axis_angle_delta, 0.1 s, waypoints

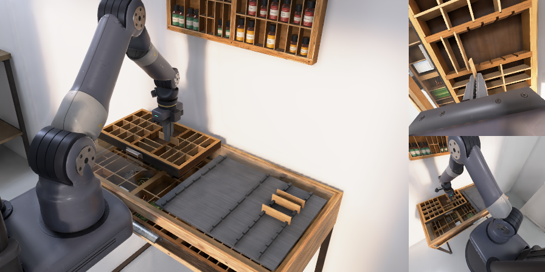R 549 130 65, 0 -1 -100, 100 -1 0, 3. Base. Camera -343 -670 780, 70 50 -51, 60 -80 3

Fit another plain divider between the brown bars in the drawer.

position: 1.2 5.3 -0.6; rotation: 0.87 -0.38 -0.32 0.7; gripper: 0.0
base: 0.0 0.0 -0.1
